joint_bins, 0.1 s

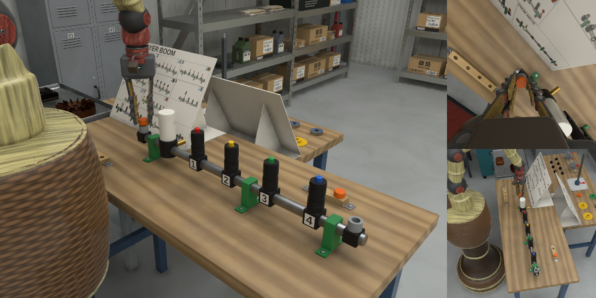R joints -35 13 42 100 0 26 -25, 419 275 122, -1 -1 -100, 87 -49 0, 26. Torso joints 313. Base. Camera -4 -799 558, 50 75 -43, 83 -55 0

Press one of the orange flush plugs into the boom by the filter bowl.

128 129 128 127 128 127 128 0 128 128 128 128
